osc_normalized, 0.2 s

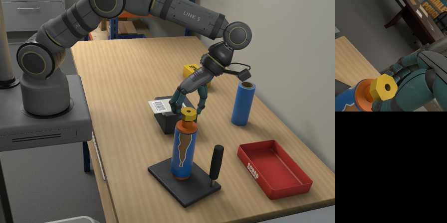R 394 -262 219, 0 0 -100, -100 -6 0, 39, tips 12 13 105, 20 65 106, 5 64 105. Base. Camera 71 -968 707, 30 79 -54, 95 -30 8

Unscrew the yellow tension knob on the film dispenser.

[0.000, 0.001, -0.002, -0.002, 0.000, 0.282, 0.19, 0.003, -0.001, 0.000, 0.000, -0.005, 0.000, 0.000, -0.008, 0.000, 0.000, 0.000, 0.000]
